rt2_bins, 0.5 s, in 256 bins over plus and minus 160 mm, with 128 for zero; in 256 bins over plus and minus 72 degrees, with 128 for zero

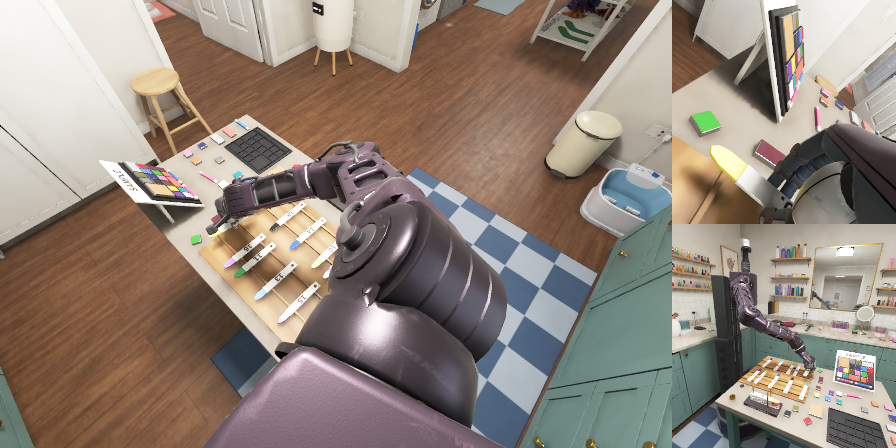R 526 -351 47, 4 4 -100, 92 -40 2, 14, tips 13 26 105, 20 52 105, 5 52 106, -8 34 51, -17 33 47. Base. Head -64 56. Camera 83 -66 706, 24 -50 -83, -90 -44 0

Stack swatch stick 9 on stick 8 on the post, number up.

0 87 81 158 128 128 91 255 128 128 128 128 128 128 128 128 128 128 128 126 128 128 126 128 128 128 128 128
